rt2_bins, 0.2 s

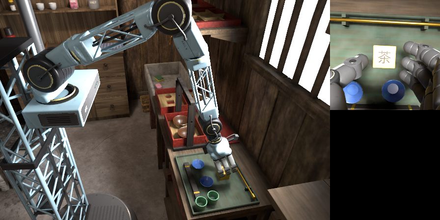R 759 -61 95, 34 4 -94, 13 -99 0, 60, tips 0 -43 176, 30 41 178, 0 41 178, -30 41 178. Base. Camera 449 -827 937, 4 83 -56, 100 -5 -1

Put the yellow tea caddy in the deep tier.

0 130 129 110 128 128 128 154 128 128 128 128 128 128 128 128 128 128 128 128 128 128 128
